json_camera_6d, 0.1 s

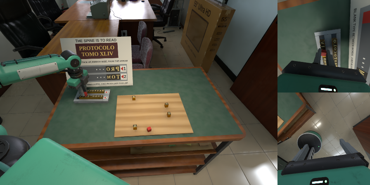R 523 152 238, 0 71 71, 91 30 -30, 110. L -310 -1 759, 0 71 70, 30 -67 68, 17. Base. Head 25 45. Camera 601, 0 -71 -71
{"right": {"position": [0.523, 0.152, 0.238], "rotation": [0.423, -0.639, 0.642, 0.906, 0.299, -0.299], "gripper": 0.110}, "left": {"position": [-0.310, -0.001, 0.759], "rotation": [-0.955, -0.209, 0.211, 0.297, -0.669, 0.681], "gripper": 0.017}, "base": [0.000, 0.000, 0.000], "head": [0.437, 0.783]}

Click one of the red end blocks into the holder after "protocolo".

{"right": {"position": [0.523, 0.152, 0.238], "rotation": [0.423, -0.640, 0.642, 0.906, 0.299, -0.299], "gripper": 0.110}, "left": {"position": [-0.358, -0.021, 0.780], "rotation": [-0.995, -0.070, 0.066, 0.096, -0.703, 0.705], "gripper": 0.009}, "base": [0.000, 0.000, 0.000], "head": [0.436, 0.783]}
